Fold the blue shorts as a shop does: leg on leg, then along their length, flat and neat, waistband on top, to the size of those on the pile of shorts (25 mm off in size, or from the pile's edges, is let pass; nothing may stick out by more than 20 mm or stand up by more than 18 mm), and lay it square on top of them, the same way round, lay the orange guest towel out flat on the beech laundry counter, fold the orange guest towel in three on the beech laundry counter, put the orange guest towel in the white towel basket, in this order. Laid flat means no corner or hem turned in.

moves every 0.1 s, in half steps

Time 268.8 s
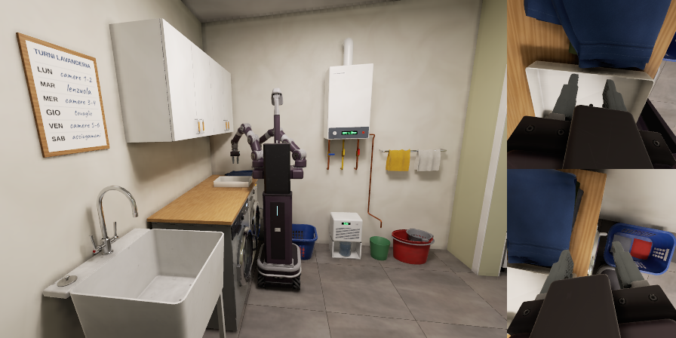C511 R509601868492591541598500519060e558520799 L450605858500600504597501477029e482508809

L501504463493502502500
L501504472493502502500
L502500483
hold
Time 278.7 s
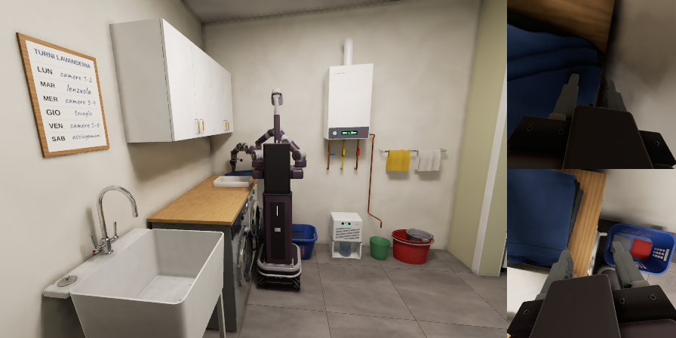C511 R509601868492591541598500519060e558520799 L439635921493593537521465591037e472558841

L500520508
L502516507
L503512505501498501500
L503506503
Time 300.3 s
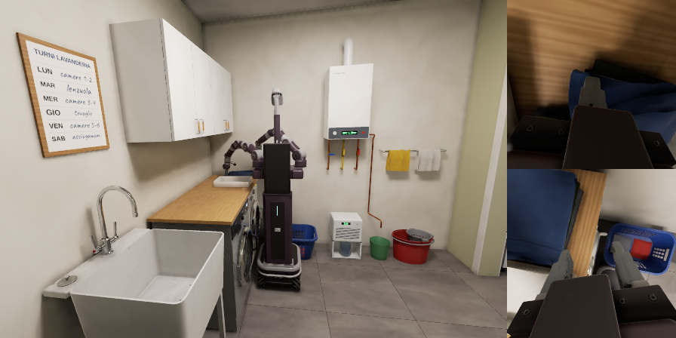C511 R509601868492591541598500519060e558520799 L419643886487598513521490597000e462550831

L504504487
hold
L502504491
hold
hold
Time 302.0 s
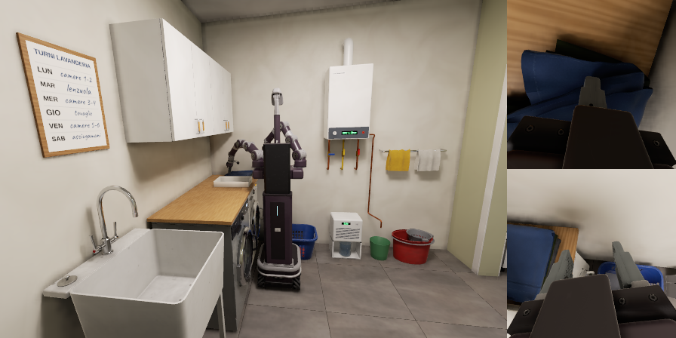C511 R535586878496569573600496509060e572507792 L427639900483596524521480596000e468548835

R537458506516500503500 L509506526
R536456505517498505500 L510506525505500497500
R536454505517498505500 L508504524507500498500
R536452502516498506500 L508504521507500498500
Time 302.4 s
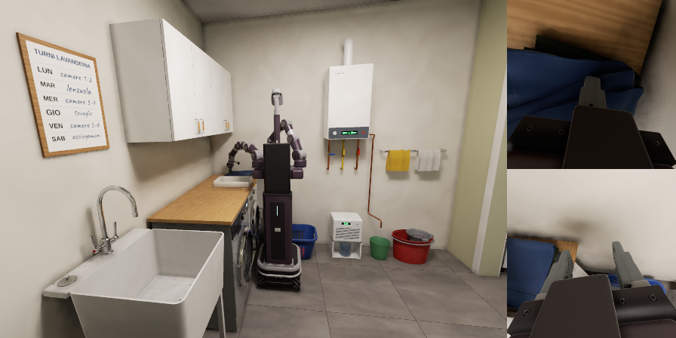C511 R542577880493560580600498510060e578502788 L429641906485595528521476595000e469553837

R536448502517498505500 L507502522
R537446501517496505500 L507500522504502498500
R540446501517496505500 L508500524503502497500
R541448499516496503500 L508498524503500497500
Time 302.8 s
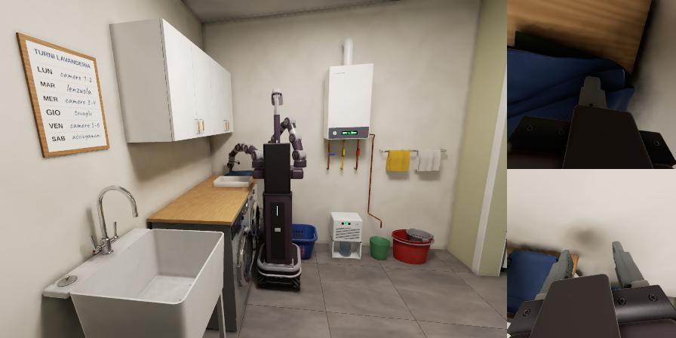C511 R549566881489549586599501513060e585498782 L430641911487595529521474594000e469558839

R544446496516498503500 L508498524504500498500
R545444495516498503500 L508498521505500497500
R548444492516498503500 L507498519
R549444490516498503500 L507500519504502498500
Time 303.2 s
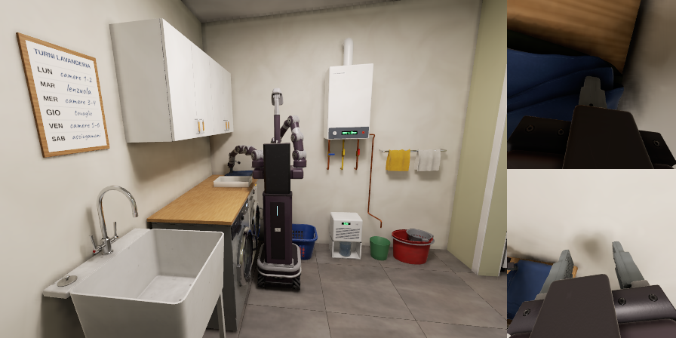C511 R558555880486539591599502515060e592495775 L431641916488594532520471594000e469564840

R550444489516496503500 L507500519504502498500
R550446486514496502500 L508498518505500497500
R551444482516498501500 L507500517
R551444479516498501500 L505498515504500498500
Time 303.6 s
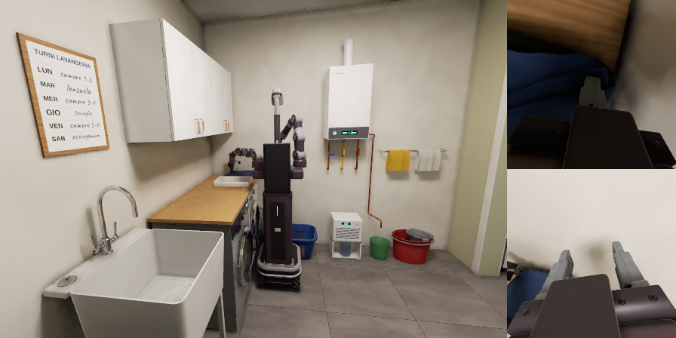C511 R568543877483529594598501518060e598493766 L432642920490594534520469593000e470570841

R550444477515498498500 L505500512504502498500
R548448476514498496500 L505500510504502498500
R532466483 L504500504
R512488492503500500500 L503498500501500499500
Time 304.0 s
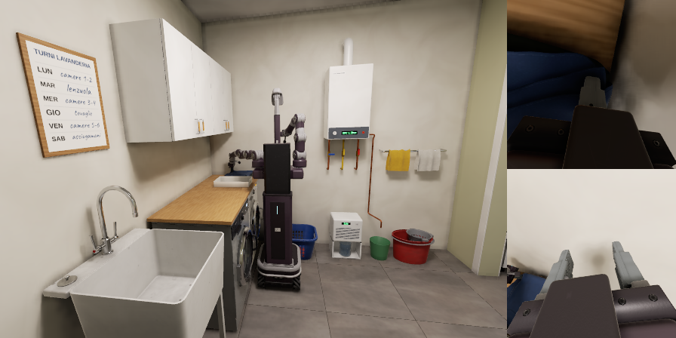C511 R576535873481522596598499519060e601492757 L433642922492593536521467592000e470577841

R503498500
hold
hold
hold
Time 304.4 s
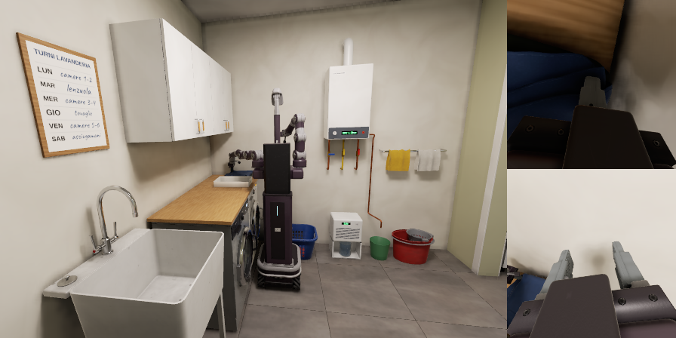C511 R576535873482522596598499519060e601492757 L433642922492593536520467592000e470578841

hold
L499490499503498503500
Re500500500 L495480493507496507500e500404500
Re500502500 L495470488509496508500e501390496
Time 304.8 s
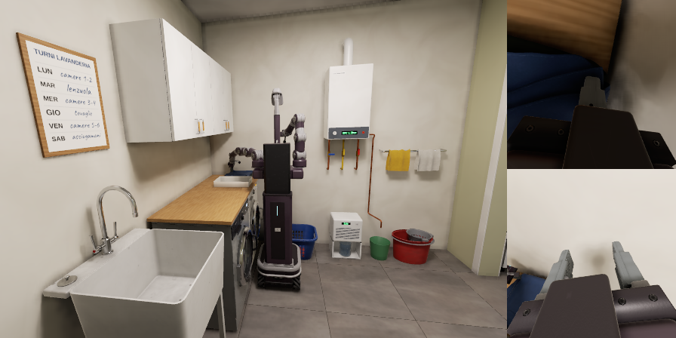C511 R576535874482522596598499519060e601492757 L432640922490592538520465591000e470569841

L498466482506498508509e502414491
L499466480503508508500
L502470477499518510516
L504474474498522511500
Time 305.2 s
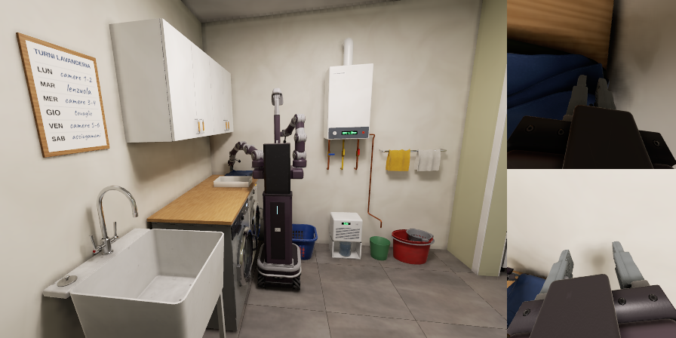C511 R576535873482521596598499519060e601493757 L431634918486590541529464589016e470554839

L507474474496522510508
L510472471496522510500
L512474468496522510508
L514472467496524510500
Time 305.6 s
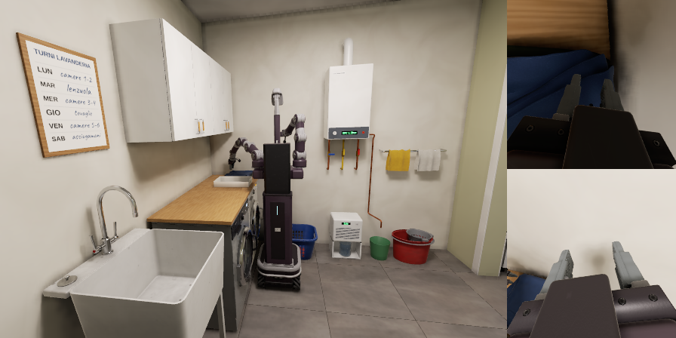C511 R576535874482521596598499519060e601493757 L433629913485590542544468584032e471543836

L514474467496524510508
L512472468496522510500
L512472465496524510507
L514472464493528507500
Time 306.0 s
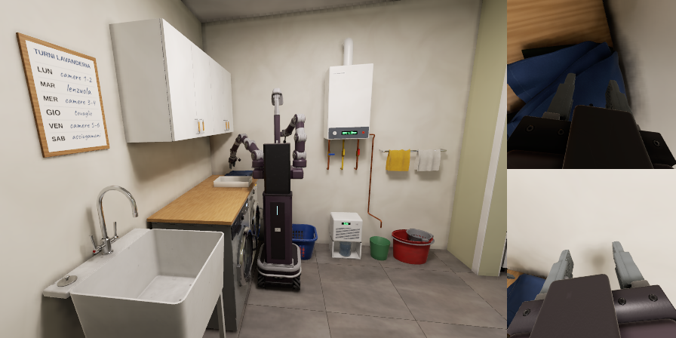C511 R576535874482522596598499519060e601493757 L436623905486589543562474574047e472534831

L514470464490530505506
L515468462487532502500
L516468461487532502507
L518468459486534504500
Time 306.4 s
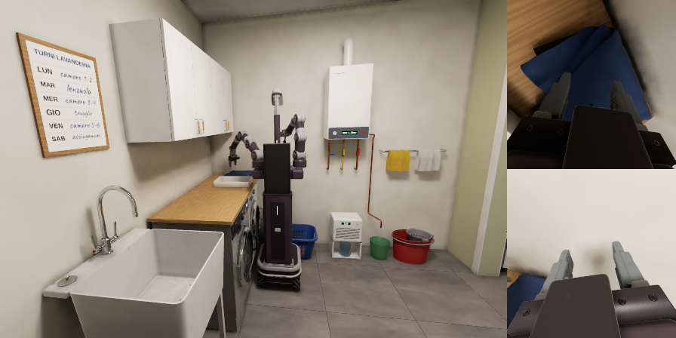C511 R576535873482522596598499519060e601493757 L438617898493592538578481560060e473527827

L518468459486534504507
L517468457487532502500
L517468457487532502506
L519470455486534504500
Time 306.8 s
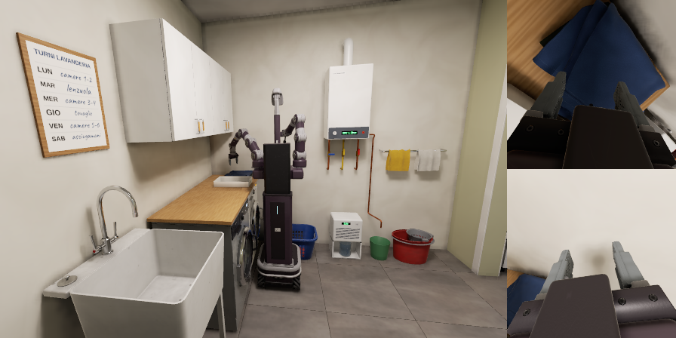C511 R576535873482521596598499519060e601493757 L442611889499595531591488540073e474521822

L517470457486534504507
L519472458487532502500
L519474458489532503503
L520478456488532505500
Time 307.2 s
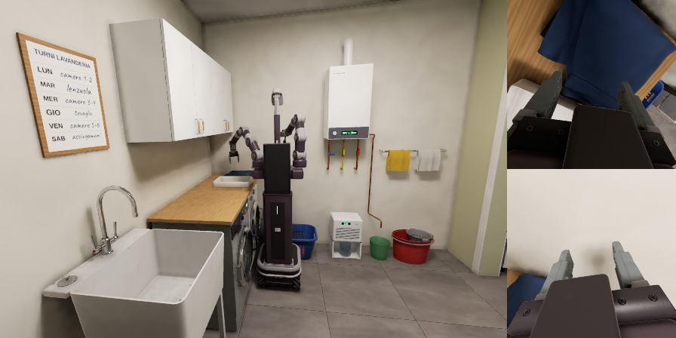C511 R576535874482522596598499519060e601493757 L445606881503597523598493518083e477516818

L522478458488528505504
L523480456488528505500
L523480456488528505504
L523482456488528505500
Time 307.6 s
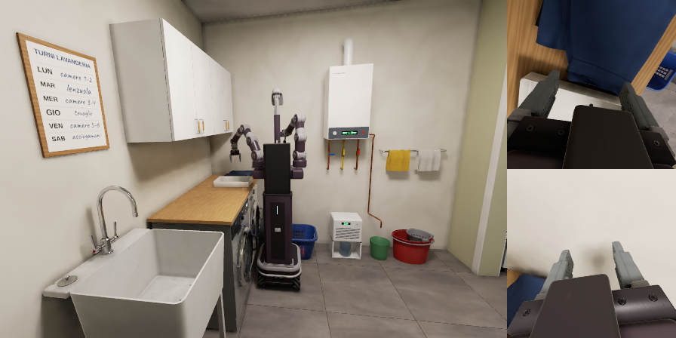C511 R576535874482522596598499519060e601493757 L450602872503599514600497498091e480511814

L520482459488526505503
L518486465488526505500
L516488474488526505500
L509492484492516503500
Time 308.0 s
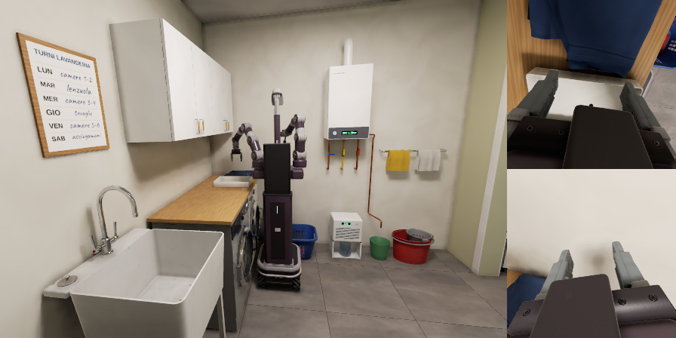C511 R576535873482521596598499519060e601493757 L453600866501600506598500479094e483508811

hold
hold
L501498499500500500500
L503502500
L509516505
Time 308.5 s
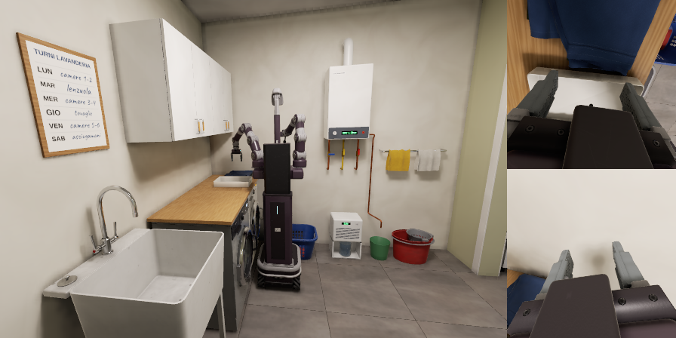C511 R576535873482521596598499519060e601493757 L453600866501600505598500479094e483508811

L516534512497502500500
L522552520
L526562525
L526566525499500501500
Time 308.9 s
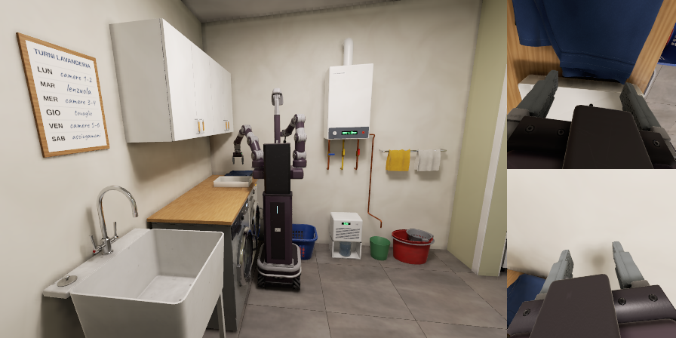C511 R576535873482522596598499519060e601493757 L457610870501600503598500478094e483513818

L526564525499502501500
L524560521
L521556516500502500500
L515548510
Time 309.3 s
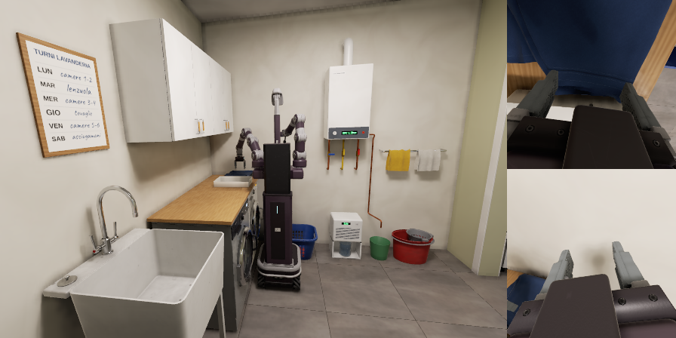C511 R576535874482522596598499519060e601493757 L461623875501600502597500477094e483521826

L510542506500500500500
L509536505
L509536505500500500500
L507534504
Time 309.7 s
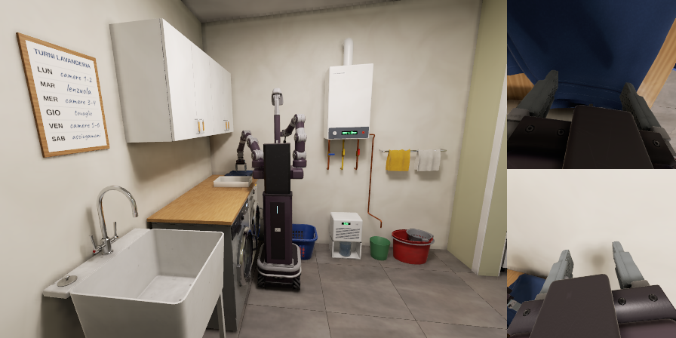C511 R576535873482522596598499519060e601493757 L463632877501600501597499477094e482526830

L509532502499500501500
L507528504
L507526501
L506522500
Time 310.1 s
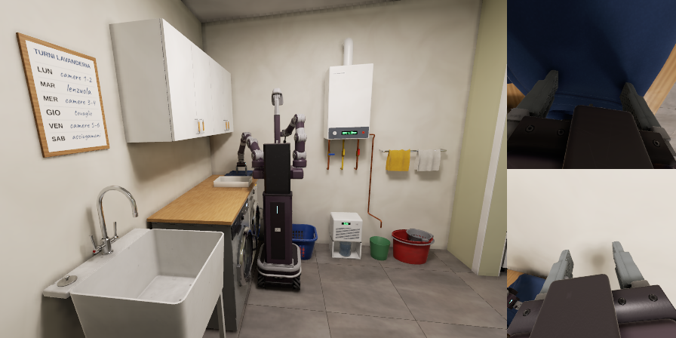C511 R576535874482522596598499519060e601493757 L464639878500600500597500477094e482531833

L506516500500500500500
L503508500
hold
hold
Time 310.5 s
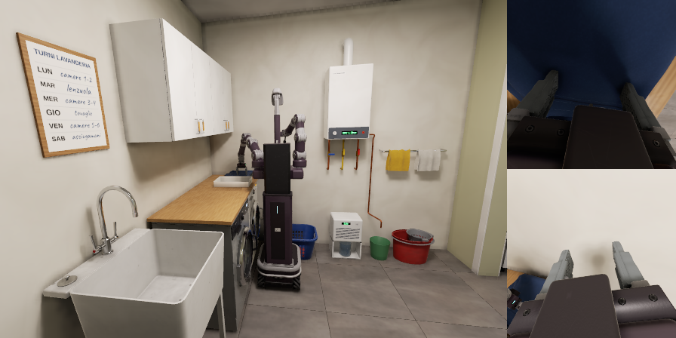C511 R576535873482521596598499519060e601493757 L465641878500600500597500477094e482533834

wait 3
L501500499
hold
L501500496
hold
L501500493
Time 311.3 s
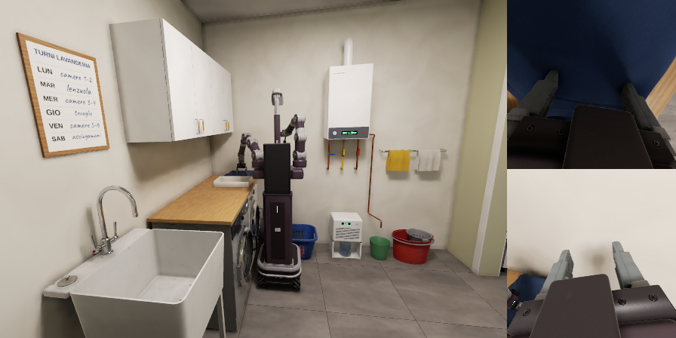C511 R576535873482522596598499519060e601493757 L465642878500600500597500477094e482533834

L500500492
L498498490
L499498489500502500500
L499500489
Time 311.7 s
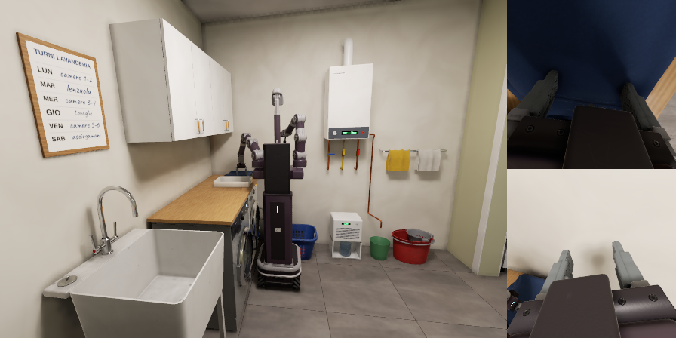C511 R576535873482522596598499519060e601493757 L464642876500600500597500476094e482532833

L499500489
L498500487
L498500487
L499500489
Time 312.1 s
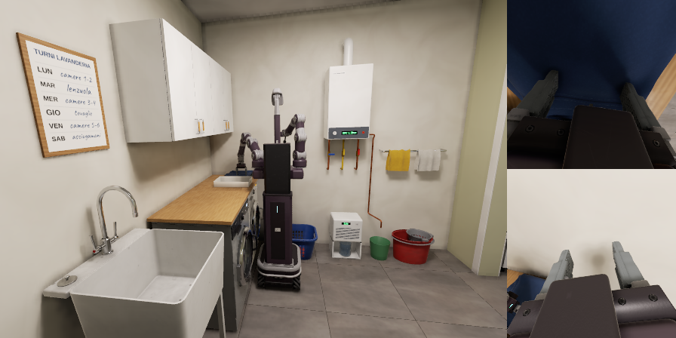C511 R576535874482522596598499519060e601493757 L464642875500600500597500476094e481531833

L499500489
L498500490500502500500
L500500492
hold
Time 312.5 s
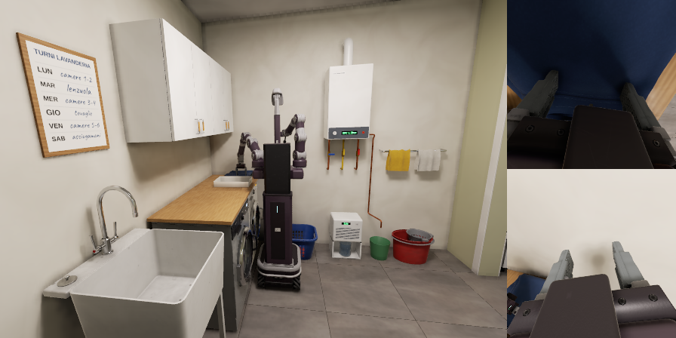C511 R576535873482521596598499519060e601493757 L463642873500600501597500475094e481531832

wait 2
L501500496
L501502496
L500504497
hold
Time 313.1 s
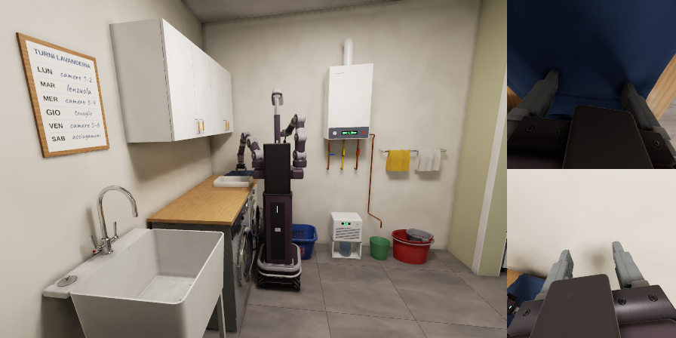C511 R576535873482521596598499519060e601493757 L463642873500600501597500475094e481531832

hold
L501504496
hold
L501504493
L500504492
L499504489
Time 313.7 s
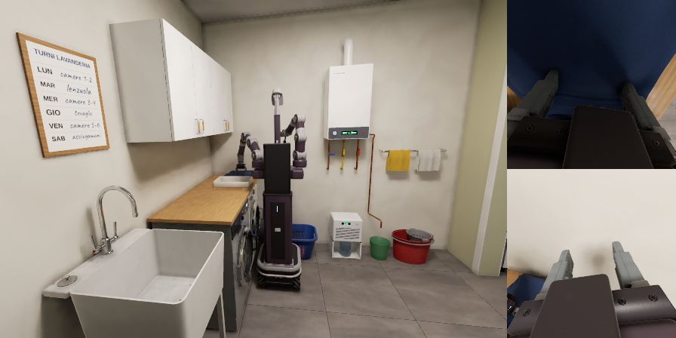C511 R576535874482522596598499519060e601493757 L463642873500600501597500475094e481531832

L499504486
L499506486
L499504486
L499504486
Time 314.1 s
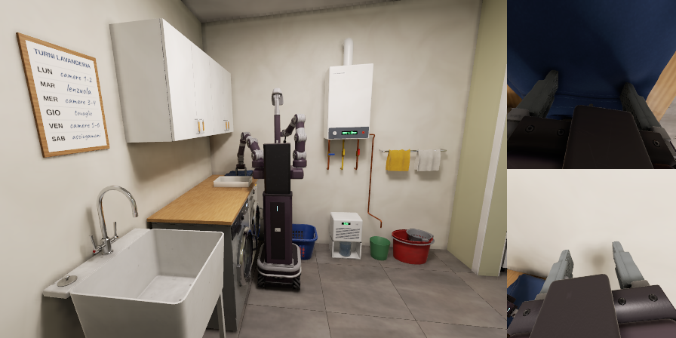C511 R576535873482521596598499519060e601493757 L463642871500600501597500475094e480530831

L499506486
L499504489
L499504489
L499506489
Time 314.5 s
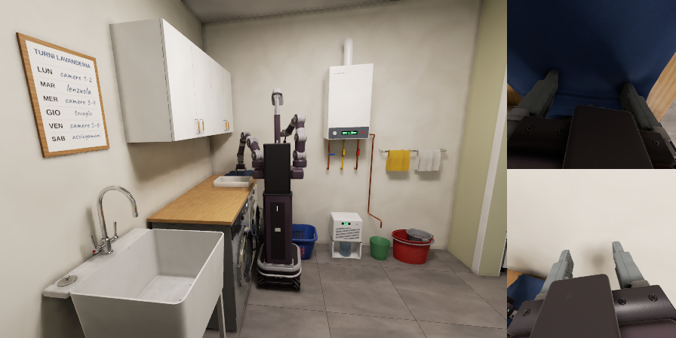C511 R576535873482521596598499519060e601493757 L463643869500600501597500475094e480530831

L501506490
hold
L501504493
hold
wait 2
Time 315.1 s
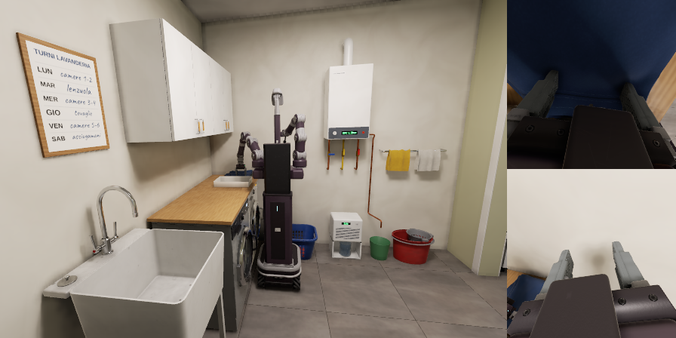C511 R576535873482522596598499519060e601493757 L463643869500600501597500475094e480529830

L501488499501498499497
L503476500
L503468505503498497500
L503466511505498497500
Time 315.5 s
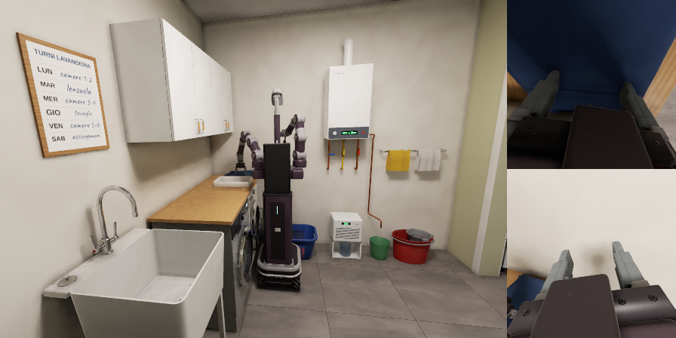C511 R576535873482521596598499519060e601493757 L463638870501600503597499476091e481527829

L508472521508498497500
L516478533513498498500
L524482548517500496500
L532482561517500496500
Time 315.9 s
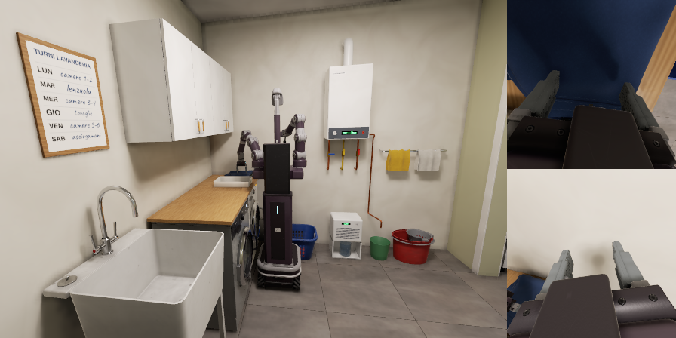C511 R576535873482522596598499519060e601493757 L466634878503599512597499477091e482525828

L535486569515500495500
L537488573515500495500
L531492568517500496500
L526494561517500496500
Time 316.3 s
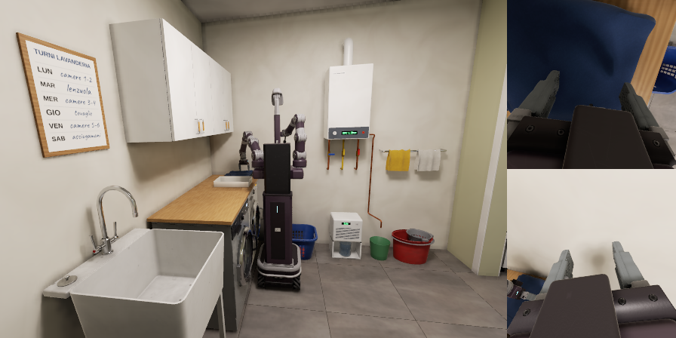C511 R576535874482522596598499519060e601493757 L473633893506597522597499477091e486528832

L520498553514500496500
L514504547511500497500
L509512541510500498500
L509516538510500498500
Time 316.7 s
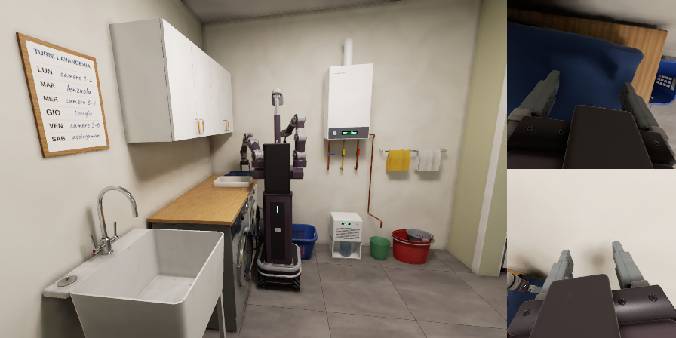C511 R576535873482522596598499519060e601493757 L475634903508595529597499477091e487533836

L509518535510500498500
L509516532508500500500
L507516531506500500500
L506512529
